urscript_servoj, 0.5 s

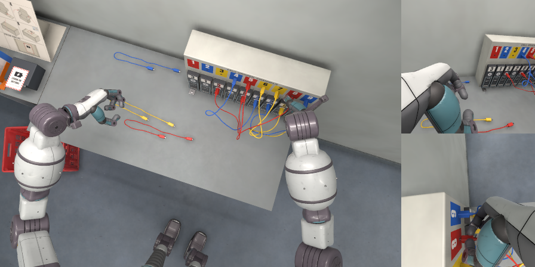R joints 61 25 -45 84 37 -90 154, 860 -117 251, 58 53 -62, -9 -71 -70, 0, tips 23 44 133, 27 72 136, 9 56 79. L joints 6 42 22 114 68 -79 30, 551 434 268, 6 -60 -80, -98 -19 7, 14, tips 24 -34 133, 26 -82 136, 9 -54 93. Torso joints 567. Base. Camera 463 57 1286, 14 7 -99, 43 -90 -1
servoj([1.0605, 0.4281, -0.7863, 1.4608, 0.6455, -1.5764, 2.6874]) # right
rq_move(255) # right
set_thumb([0.023, 0.044, 0.133]) # right
set_index([0.027, 0.072, 0.136]) # right
set_middle([0.009, 0.056, 0.079]) # right
servoj([0.1047, 0.7379, 0.3886, 1.9938, 1.1870, -1.3737, 0.5288]) # left
rq_move(226) # left
set_thumb([0.024, -0.034, 0.133]) # left
set_index([0.026, -0.082, 0.136]) # left
set_middle([0.009, -0.054, 0.093]) # left
set_torso([0.567])
set_base([0.000, 0.000, 0.0000])

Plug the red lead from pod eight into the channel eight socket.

servoj([1.0775, 0.4070, -0.7883, 1.4105, 0.6415, -1.5598, 2.6692]) # right
set_thumb([0.029, 0.072, 0.116]) # right
set_index([0.033, 0.045, 0.117]) # right
set_middle([0.009, 0.056, 0.078]) # right
servoj([0.1087, 0.7385, 0.3843, 1.9887, 1.1863, -1.3729, 0.5279]) # left
set_index([0.025, -0.082, 0.135]) # left
set_middle([0.009, -0.054, 0.092]) # left
set_base([0.000, 0.000, 0.0004])
